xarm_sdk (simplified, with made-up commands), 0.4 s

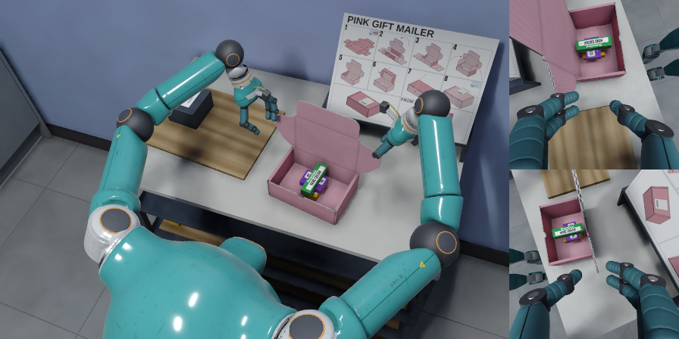R 601 -140 1078, 7 40 -91, 98 -19 -1, 34, tips 0 -26 145, 12 25 147, -12 25 147. L 551 189 1051, 2 -33 -94, -98 18 -8, 44, tips 0 31 145, 12 -30 146, -12 -30 146. Base. Camera -239 -370 2129, 47 37 -80, 52 -85 -8
right.set_servo_cartesian([601.3, -140.4, 1078.0, -179.6, -24.2, 78.9])
right.set_gripper_position(228)
right.move_thumb(0.0, -26.0, 145.4)
right.move_index(11.5, 24.8, 146.6)
right.move_middle(-11.5, 25.1, 146.9)
left.set_servo_cartesian([550.7, 189.3, 1051.2, -175.1, -19.0, -101.7])
left.set_gripper_position(294)
left.move_thumb(0.0, 31.2, 145.3)
left.move_index(11.5, -29.6, 146.2)
left.move_middle(-11.5, -29.5, 146.3)
base.move(0.0, 0.0, 0.0)

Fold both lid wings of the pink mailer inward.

right.set_servo_cartesian([601.2, -140.2, 1078.1, -179.6, -24.2, 78.9])
right.set_gripper_position(229)
right.move_thumb(0.0, -25.5, 145.3)
right.move_index(11.5, 25.3, 146.6)
left.set_servo_cartesian([599.1, 181.1, 1075.7, -180.1, -24.8, -81.7])
left.move_index(11.5, -29.7, 146.1)
left.move_middle(-11.5, -29.6, 146.3)
base.move(-0.1, -0.2, 0.0)
